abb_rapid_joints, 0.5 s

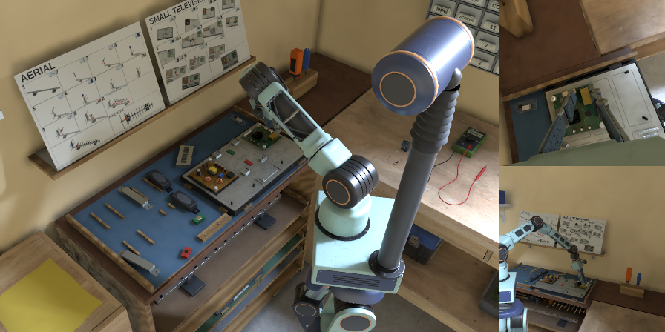R joints 36 65 -39 79 22 34 57, 272 -606 93, -20 -35 -91, -81 59 -5, 31. Torso joints 440. Base. Camera 173 936 1299, 9 -73 -68, -99 -14 1
MoveAbsJ [36.3,65.0,-38.8,78.6,22.4,34.2,57.2], vmax, fine, tool0;
g_MoveTo 30.9;
Set_torso [439.8];
Set_base [0.0,0.0,0.0];

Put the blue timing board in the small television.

MoveAbsJ [44.9,64.7,-32.2,72.0,40.4,31.1,74.2], vmax, fine, tool0;
g_MoveTo 25.9;
Set_base [0.0,0.1,0.0];
